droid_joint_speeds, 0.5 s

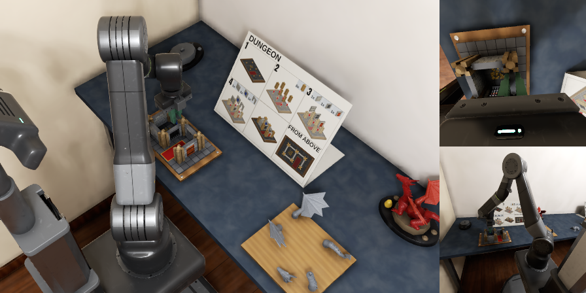R joints -50 38 96 0 45 -39, 403 302 53, 0 0 -100, 100 -2 0, 11. Torso joints 416. Base. Camera -191 -606 1271, 40 47 -79, 75 -66 -1

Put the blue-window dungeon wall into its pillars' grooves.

[0.00, 0.00, 0.00, 0.00, 0.01, 0.01, 0.64, 0.000, 0.000, 0.000, 0.000]
